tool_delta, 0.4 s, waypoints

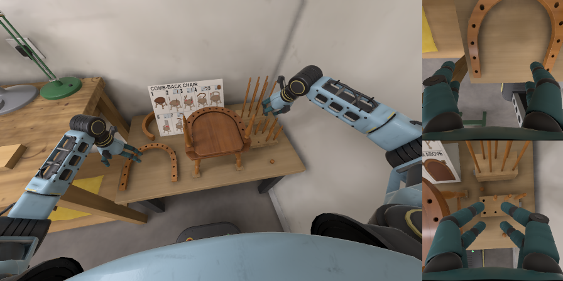R 270 440 486, -5 90 43, 99 0 12, 24, tips 19 -20 131, 19 20 131, -19 20 131, -19 -20 131. L -388 557 298, 0 100 0, 99 0 14, 112, tips 19 66 131, 19 -66 131, -19 -66 131, -19 66 131. Base. Head -8 54. Camera 718, 0 81 58, 100 0 0

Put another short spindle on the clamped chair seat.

R475562574498501504501i500500500m500500500r500500500 L500500500 B500500500
